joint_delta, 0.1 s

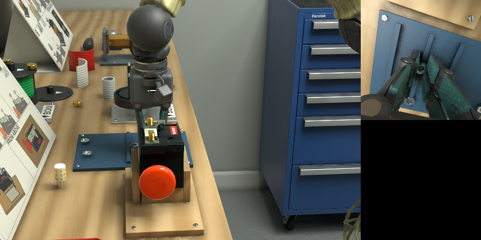R joints 146 14 17 110 -31 -43 -36, 700 -173 30, 0 1 -100, 91 -41 0, 15. Torso joints 522. Camera 1192 810 525, -46 -81 -38, -87 49 0

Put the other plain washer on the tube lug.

R514500502497510485505485
